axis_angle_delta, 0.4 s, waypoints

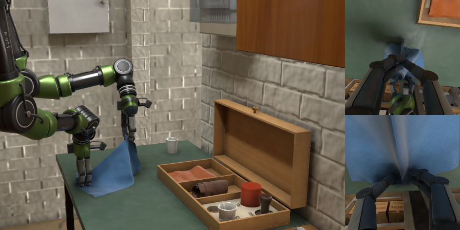R 327 115 18, 0 -3 -100, 3 -100 3, 30, tips 0 -24 145, 12 23 147, -12 23 147. L 502 133 147, 0 0 -100, 1 -100 0, 0, tips 0 6 145, 12 -3 146, -12 -4 147. Base. Camera 93 -1365 586, 35 91 -23, 93 -36 0

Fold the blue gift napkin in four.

right position: 0.0 -0.1 -0.1; gripper: 2.0; thumb: 0.0 0.5 0.1; index: 0.0 -0.6 0.0; middle: 0.0 -0.6 0.0
left position: 0.1 0.0 0.0; rotation: 0.00 0.19 0.98 0.3; gripper: 0.0; thumb: 0.0 -2.4 -1.5; index: 0.0 1.7 -1.0; middle: 0.0 2.0 -1.1
base: 0.1 0.0 0.0
